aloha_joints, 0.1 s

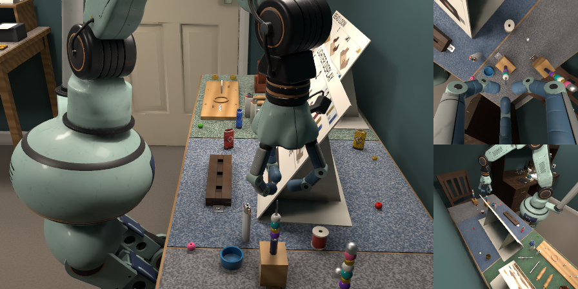R joints 69 25 97 11 55 23, 172 -476 181, 0 0 -100, -14 -99 0, 22, tips 0 -19 132, 17 9 132, -17 9 132. Torso joints 248. Base. Camera -106 -951 548, 30 83 -47, 94 -34 0
[1.213, 0.441, 1.689, 0.186, 0.961, 0.393, 0.16, 0.000, -0.019, 0.132, 0.017, 0.009, 0.132, -0.017, 0.009, 0.132, 0.248, 0.000, 0.000, 0.000]

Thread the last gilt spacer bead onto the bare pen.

[1.192, 0.377, 1.643, 0.173, 1.066, 0.342, 0.16, 0.000, -0.018, 0.132, 0.016, 0.009, 0.132, -0.016, 0.009, 0.132, 0.248, 0.000, 0.000, 0.000]
